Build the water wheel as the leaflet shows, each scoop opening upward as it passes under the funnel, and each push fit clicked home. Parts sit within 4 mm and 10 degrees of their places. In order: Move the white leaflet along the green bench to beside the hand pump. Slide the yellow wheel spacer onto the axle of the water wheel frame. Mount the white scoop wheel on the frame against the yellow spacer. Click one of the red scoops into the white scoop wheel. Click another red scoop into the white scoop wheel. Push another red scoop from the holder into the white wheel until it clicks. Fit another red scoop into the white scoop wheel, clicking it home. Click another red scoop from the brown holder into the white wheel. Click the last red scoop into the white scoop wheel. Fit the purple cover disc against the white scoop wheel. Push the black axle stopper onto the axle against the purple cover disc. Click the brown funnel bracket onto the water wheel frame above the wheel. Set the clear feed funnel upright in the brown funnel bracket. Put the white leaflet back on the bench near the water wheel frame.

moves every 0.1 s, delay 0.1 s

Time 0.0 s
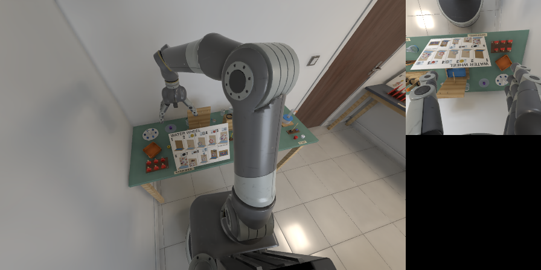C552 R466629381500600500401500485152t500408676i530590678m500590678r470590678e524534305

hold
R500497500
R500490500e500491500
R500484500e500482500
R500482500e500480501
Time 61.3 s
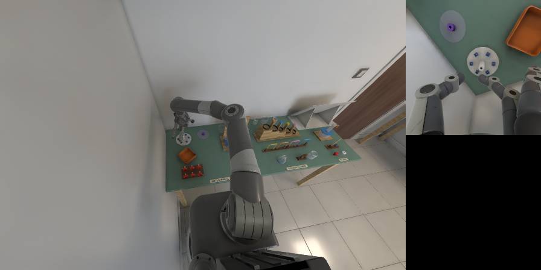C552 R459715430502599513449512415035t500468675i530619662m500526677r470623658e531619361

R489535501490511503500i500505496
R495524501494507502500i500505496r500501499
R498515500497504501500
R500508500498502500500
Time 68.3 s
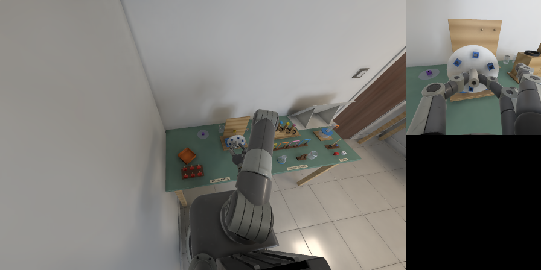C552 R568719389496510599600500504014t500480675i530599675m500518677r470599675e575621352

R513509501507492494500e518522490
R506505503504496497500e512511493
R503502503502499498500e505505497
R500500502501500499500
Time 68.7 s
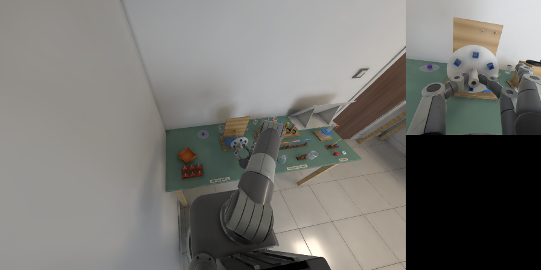C552 R574722389485500599599491515014t500480675i530599675m500518677r470599675e581628349

hold
hold
hold
hold
R498500510502500500500
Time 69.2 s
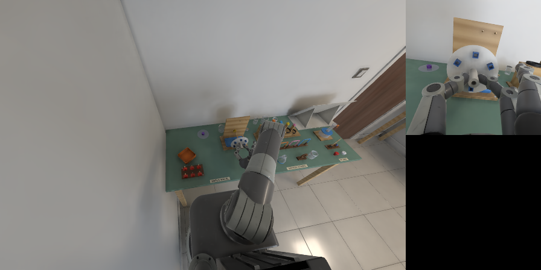C552 R573722389485500599598491515014t500480675i530599675m500518677r470599675e581627349

R496499518503501501500
R496499518
R497499514
R498499515e486498507
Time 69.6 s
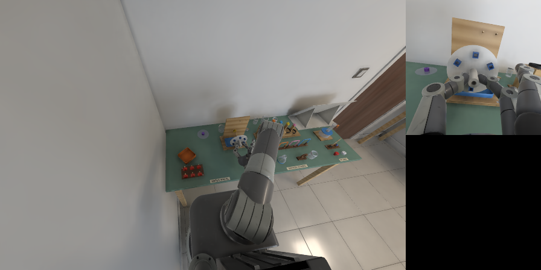C552 R572722396486497599599491514014t500480675i530599675m500518677r470599675e578627350

R497500520e481499509
R495501525
R495500528
R495499529
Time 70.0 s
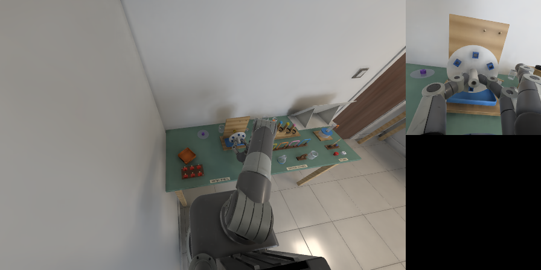C552 R571722404486497599599491514014t500480675i530599675m500518677r470599675e572627353

R495499528
R496499522e483500506
R497500514
R498500507
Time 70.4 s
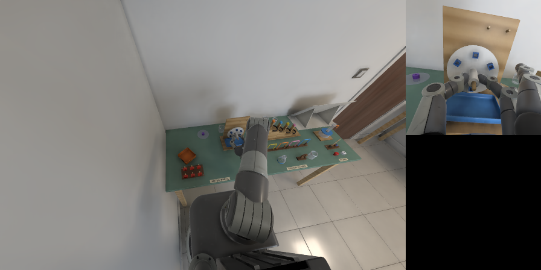C552 R569722415486497599599491514014t500480675i530599675m500518677r470599675e565627356

R499499503
R500499501
hold
R500500500
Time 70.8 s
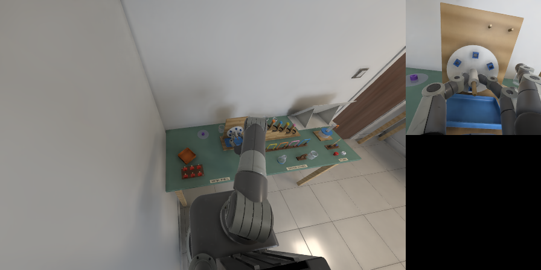C552 R568722418486497599599491514014t500480675i530599675m500518677r470599675e563627356

hold
Rt500518492m500471486
Rt500506498m500490497
Rt500499500m500501500
Rt500498500m500502500
Rt500497500m500502500
Rm500502500
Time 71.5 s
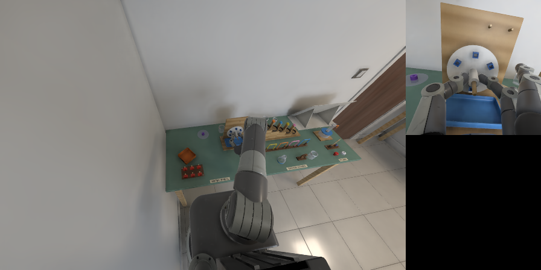C552 R568722418486497599599491514019t500478675i530599675m500520678r470599675e563627356

Rt500498500
Ri500503498r500503498
R500500499t500496500i500514491m500504500r500514491
R501500493t500493500i500519487m500507500r500516490
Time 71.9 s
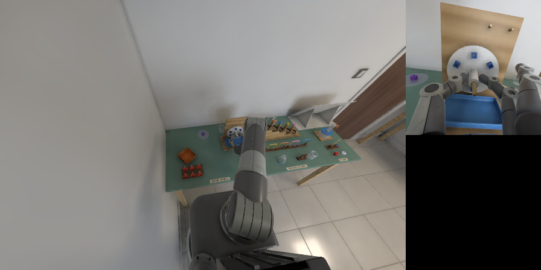C552 R568722418486497599599491514023t500476675i530600674m500522678r470600674e563627356

R503500485t500493501i500518487r500516489
R504500477i500513490r500513490
R505500471i500508494m500502500r500510492e519501493
R505500467i500505496e520503492
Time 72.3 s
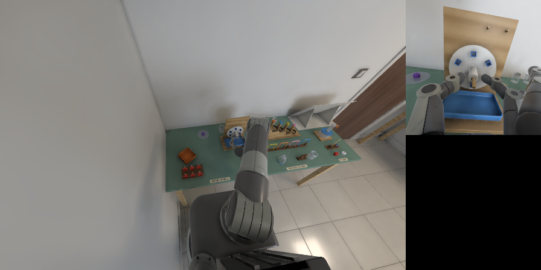C552 R570722410487498599599491513036t500469676i530621660m500529678r470620661e569627354

R505499466501499499500t500501500m500499500r500503497e521503491
R501497469499500494500t500507498i500499501m500490497r500499501
R494495473497502487500t500502500i500501499m500497500r500501499
R477489481495502478500t500508498i500498502m500489497r500498502
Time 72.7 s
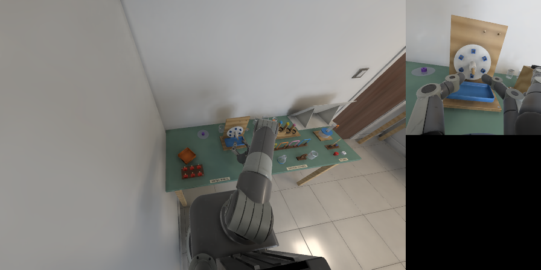C552 R571721396487500599598485513029t500472675i530624657m500524677r470624658e574625352

R461482490493502472500t500499501i500501499m500503502r500501499
R454480499493502471500
R454481504493501473500m500506502
R457482506492500475500e420462507
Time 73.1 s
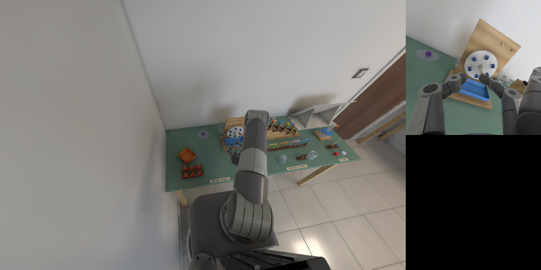C552 R555715392493514599585448513029t500473676i530623658m500525678r470624657e550610359

R460484507492499476500t500499500e417462499
R461485507492499476500e420463489
R462485506492498476500e425461481
R462485505491497475500e429459472
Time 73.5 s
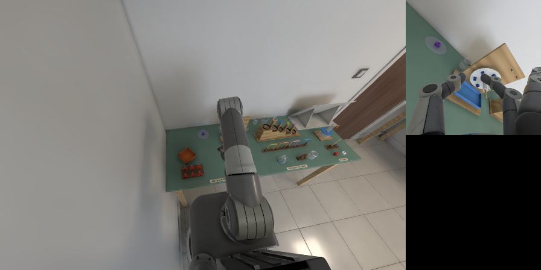C552 R538708394499528596560424523032t500472676i530623659m500527678r470625657e516594355

R462485504490496473500
R461485502488494471500
R461486500487493471500
R464488499486491471500
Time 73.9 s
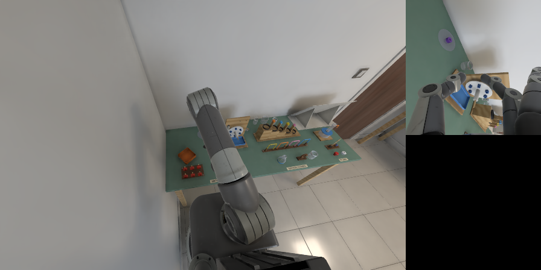C552 R522702396505541591522411539032t500471676i530623659m500527678r470625657e492575338

R466489497486490471500
R469490495486488472500
R472492493485487473500
R475493492485486474500
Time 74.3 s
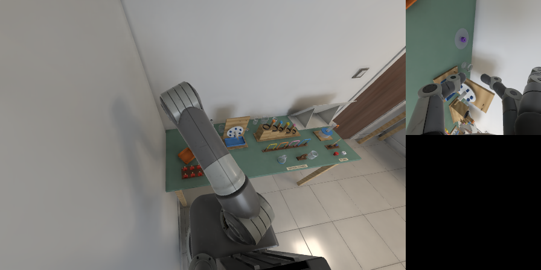C552 R509698394510554584482418555032t500471676i530623659m500527678r470625657e483565323

R477495490485484475500
R480496488485482475500
R482497487485481476500
R484499486486481478500
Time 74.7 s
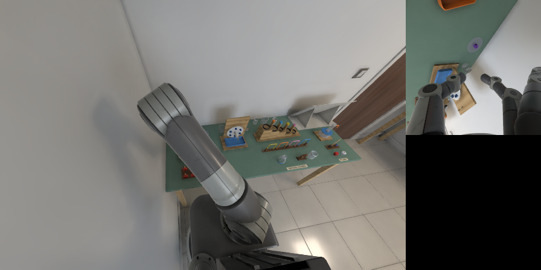C552 R499696389515568572435452559032t500471676i530623659m500527678r470625657e474556304

R487500485486480478500
R489501484486478479500
R490502482486477480500
R493504481486477481500
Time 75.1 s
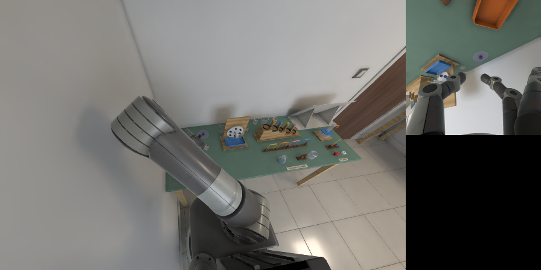C552 R493696382517576563411484543032t500471676i530623659m500527678r470625657e469556294

R494505481486476482500
R496506480487475483500
R498507480487475484500
R498508479487474485500
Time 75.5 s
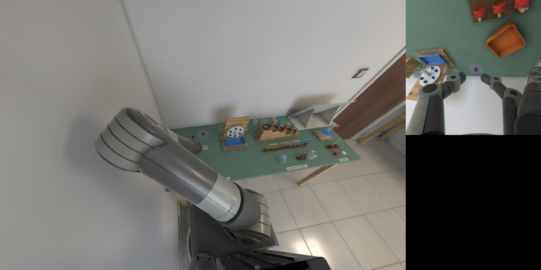C552 R491699372517584552402519502032t500471676i530623659m500527678r470625657e466557286

R499509479488473486500
R501511478488473487500
R502512478488472487500
R502513478488472488500
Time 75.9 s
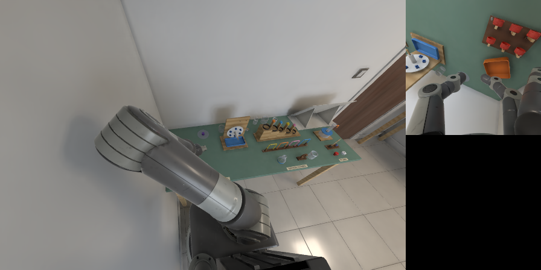C552 R490703362517589543417536458032t500471676i530623659m500527678r470625657e468555287

R503515478488472489500
R504516479489471490500
R504517480489471491500
R505519480489470491500
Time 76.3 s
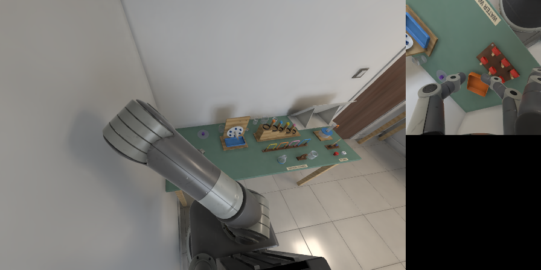C552 R492710353515593535451537421032t500471676i530623659m500527678r470625657e469556293

R505521482490471491500
R504522485491472492500
R504522489492475494500
R503520492493480496500
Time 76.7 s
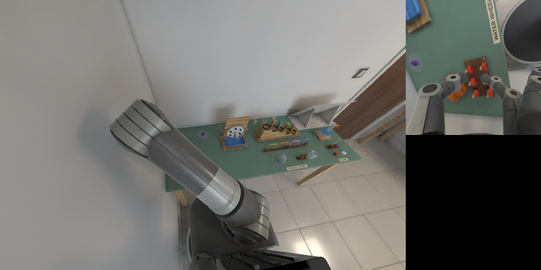C552 R494720345514595527496528404032t500471676i530623659m500527678r470625657e466562298

R502516496495486497500
R501511498497491498500
R500507500498494499500
R500504501499497499500
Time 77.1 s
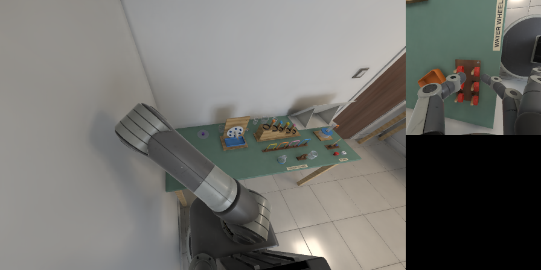C552 R494726344514596524516522404032t500471676i530623659m500527678r470625657e464567302

R500502501499498500500
R500501500
R501500500500500500500
hold
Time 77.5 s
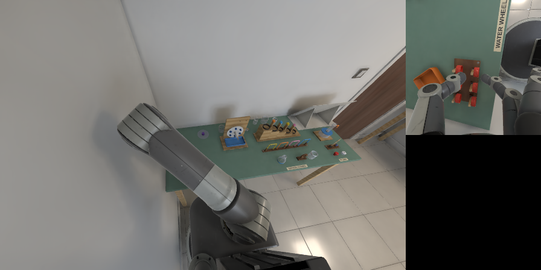C552 R494727344513596523519520404032t500471676i530623659m500527678r470625657e464567303

R500500499
hold
hold
hold
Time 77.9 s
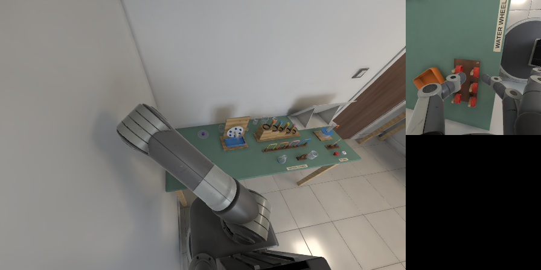C552 R494727344514596523519521404032t500471676i530623659m500527678r470625657e464567303

R499510501501500500500
R497519501e486522503
R497523501501500500500e486525505
R499521502e488523505
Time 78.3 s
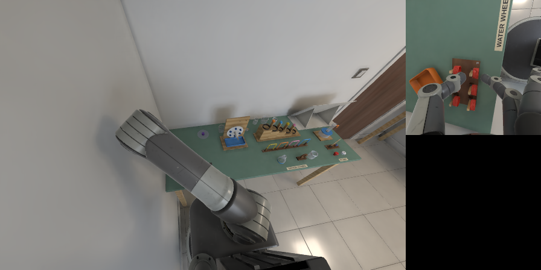C552 R494734344514596524519522404032t500471676i530623659m500527678r470625657e459575304

R501516501
R500510501
R500506500
R500503500t500504500i500502498m500495500
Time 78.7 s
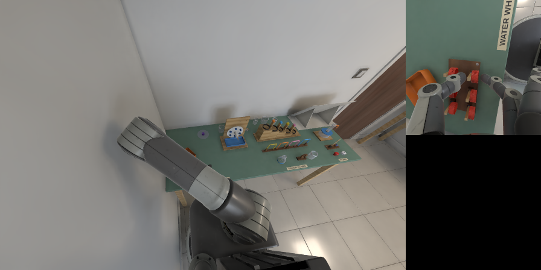C552 R493739344514596525519522404032t500471676i530623659m500527678r470625657e456581305

R500501501t500505500m500494500
Rt500505500
R500499501t500505500m500494500
R500499501t500505500m500494500
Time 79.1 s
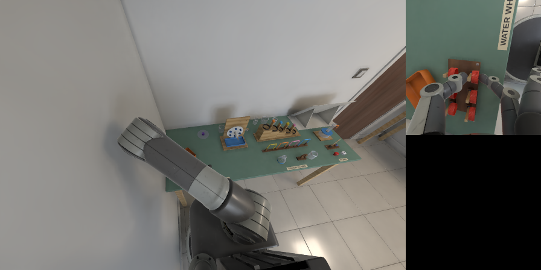C552 R493740345513596525519522404021t500477676i530622659m500521678r470625657e456581305

R500499502t500505500m500494500
Rt500501500m500494500
R500500502t500501500m500498500
Rt500510496i500501499m500485493r500497503
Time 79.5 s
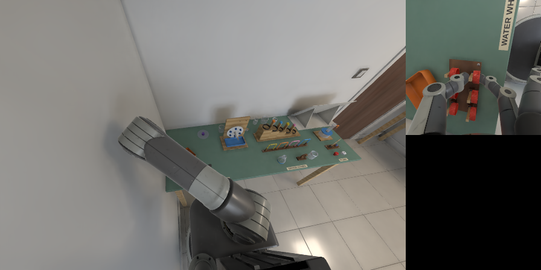C552 R493739346513596525519522404013t500479676i530622659m500515679r470625657e457581306

Rt500520491i500497502m500473485r500493506
Rt500526487i500493505m500465479r500493506
Ri500492506m500469482r500492506
Ri500495504r500492506
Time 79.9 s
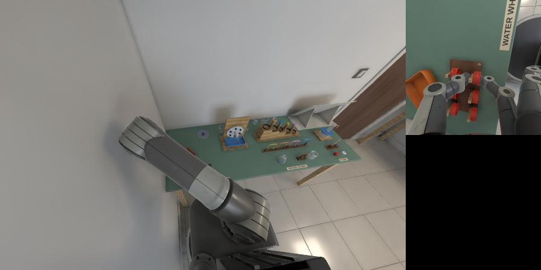C552 R493739346513596525519522404003t500483674i530611668m500510675r470618663e457581306

Rt500523489i500498501r500492506
Rr500492505
Ri500499500m500469483r500492505
Ri500495503r500492505
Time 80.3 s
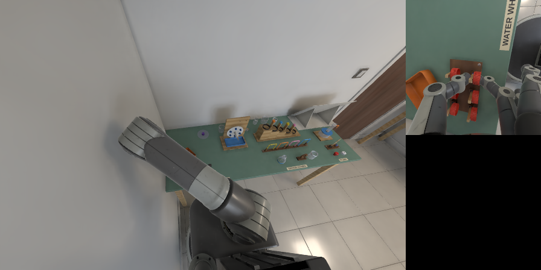C552 R493739346513596525519522404003t500483674i530608670m500510675r470607670e457581306

R500498499i500493504r500492505
R500493499
R500486498i500495502
R500480498i500496502
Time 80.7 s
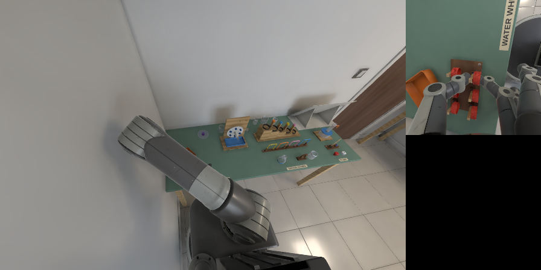C552 R493736346513596525519522404003t500483674i530601674m500510675r470600675e458578305

R501477499i500496502
R500475501500502500500i500495502
R501474502501506501500
R502474506502515502500
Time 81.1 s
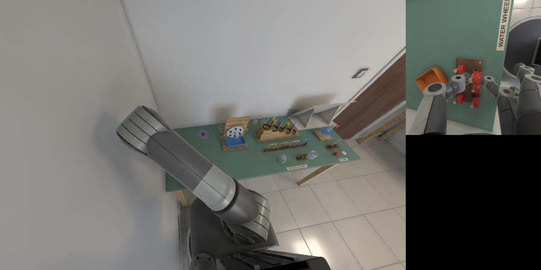C552 R493725346514596525515523404003t500483674i530595676m500510675r470600675e465566302

R504476511504523503500
R508480517506528504500
R511484522507531505500
R514489524508533506500
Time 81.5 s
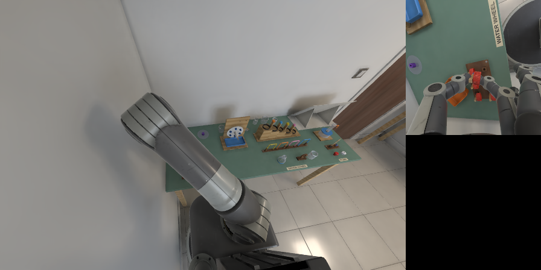C552 R496717351517595526480529406003t500483674i530595676m500510675r470600675e470559302

R518494525509532507500
R521497524510531508500
R523498523511531509500
R526500522511530510500
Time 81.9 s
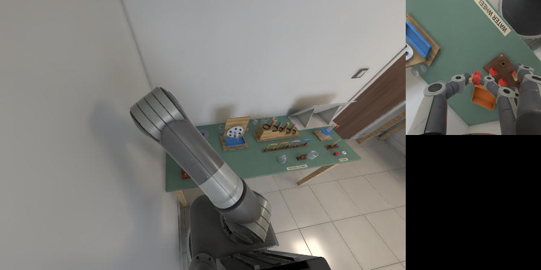C552 R505714363520593531431536437003t500483674i530595676m500510675r470600675e475559308

R528502521512528511500
R530503520513527513500e524502528
R531503518514527515500
R532504515514525516500
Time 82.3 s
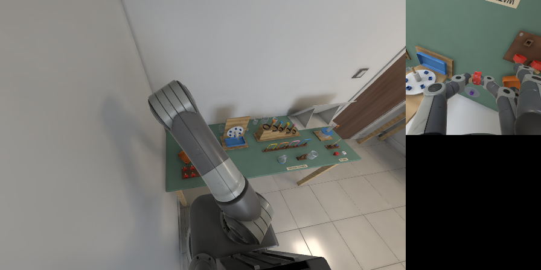C552 R518715372517590540406527480003t500484674i530595676m500510675r470600675e485560320

R532504513514522517500e543504536
R531504512513520518500e543507534
R530505510512518518500e545510532
R529506509512517519500t500524489m500470484e548513530
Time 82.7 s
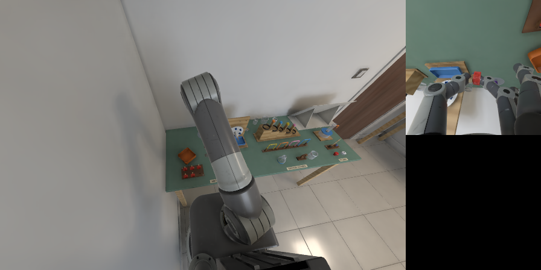C552 R532717378510584553401502515003t500484674i530595676m500510676r470600675e503563335

R529506508512515520500e548517529
R529506508511514520500e553519527
R532506508512514523500e556525527
R535507509513515526500e554534525
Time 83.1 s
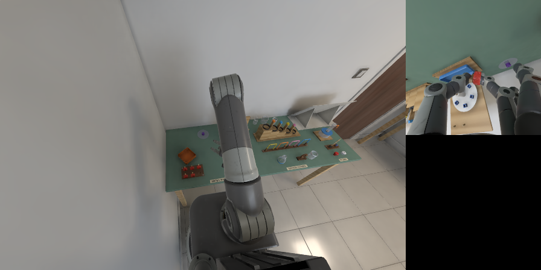C552 R545720383500575566412468536003t500484674i530595676m500510676r470599675e524572346

R536508508513514529500e554540522
R536507508513512530500e557543518
R534507507511510529500e565539509
R531507506510508527500e572533499
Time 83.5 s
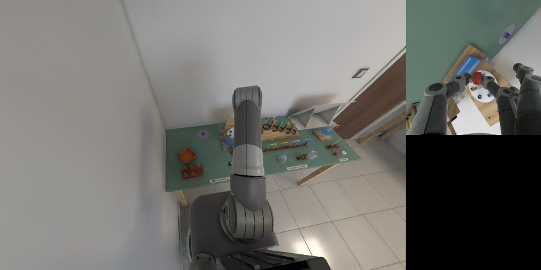C552 R561722387486559580444429542003t500484674i530595676m500510676r470599675e549588353

R531507508510507528500
R532507510510506530500
R532507513510504532500
R530506516510503533500
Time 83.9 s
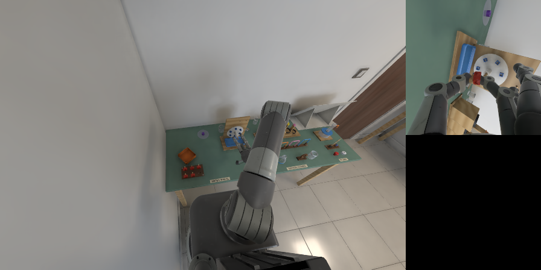C552 R574725392473537589485407534003t500484674i530595676m500510676r470599675e581602347

R525505521509502532500e550541474
R517505525507500529500e536540478
R509504525505499523500e522534485
R504502519504499515500
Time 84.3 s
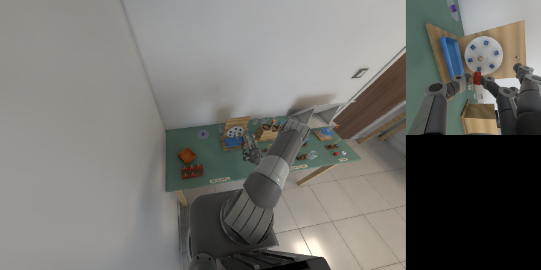C552 R583727402464514592527407524003t500484674i530595676m500510676r470599675e597619337

R499500512502499508500
R498500508501500504500
R499500504500500502500
R500500502
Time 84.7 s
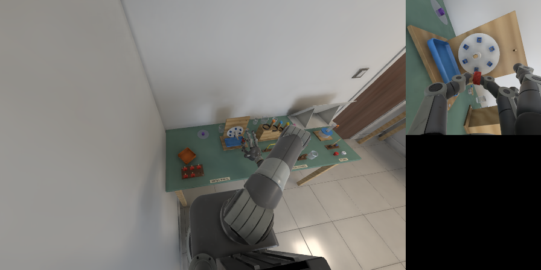C552 R582726406462509592535409523003t500484674i530595676m500510676r470599675e599622336

hold
hold
hold
hold
R498500509
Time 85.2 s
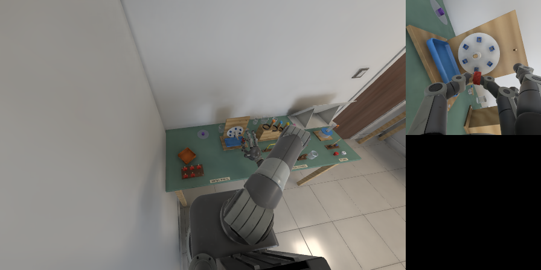C552 R582726406462509592535409523003t500484674i530595676m500510676r470599675e599622336

R496500519501499501500
R495500522
R496500519500499501500
R497500514
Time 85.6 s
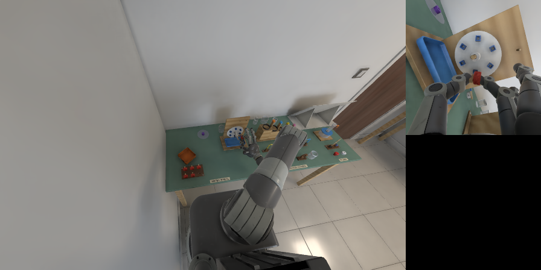C552 R581726415460507592535409523003t500484674i530595676m500510676r470599675e596624338

R498500511
R499500510
R499500510
R498500509
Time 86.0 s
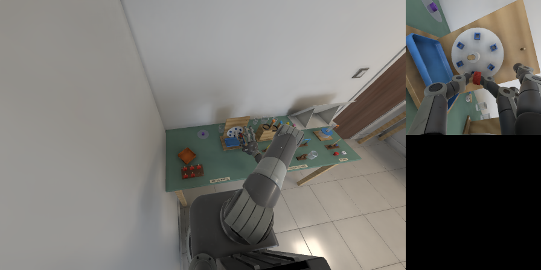C552 R580726419460508592536409523003t500484674i530595676m500510676r470599675e594625340

R498500507
R498499508
R498499509
hold
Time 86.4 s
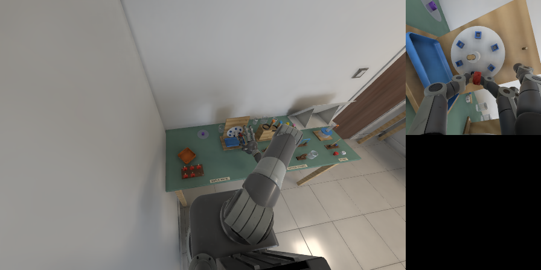C552 R580727421460508591536409523003t500484674i530595676m500510676r470599675e594625340

R498499506t500524487m500471485
R499499502
R499499498
R499499497
R500499497
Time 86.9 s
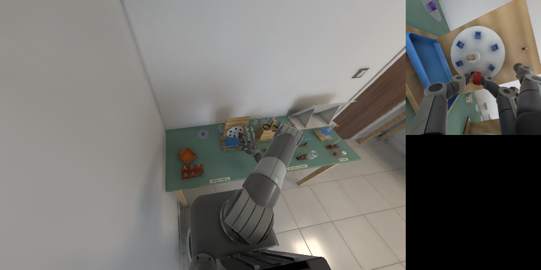C552 R580727419461508592536409523003t500484674i530595676m500510676r470599675e595625340

hold
R501500499
hold
R500500499
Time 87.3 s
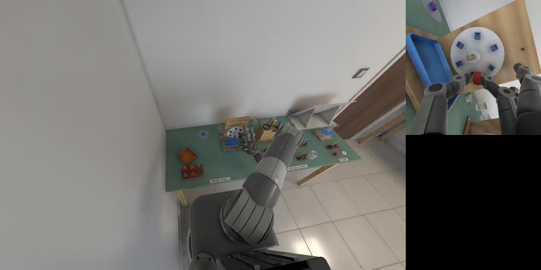C552 R580727419461508592535409523003t500484674i530595676m500510676r470599675e595625339

hold
hold
R500499502
R499500504t500518491m500477489
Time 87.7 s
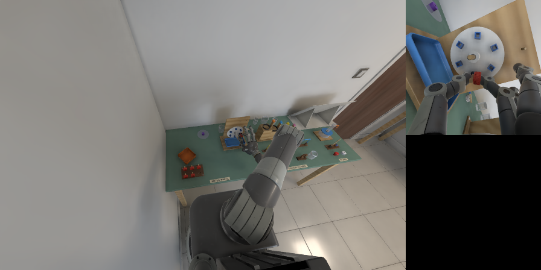C552 R580727419461508592535409523003t500484674i530595676m500510676r470599675e595624339

Rt500506497m500492497
R499500501t500499500m500501500
Rt500498500m500502500
Rt500497500m500503500
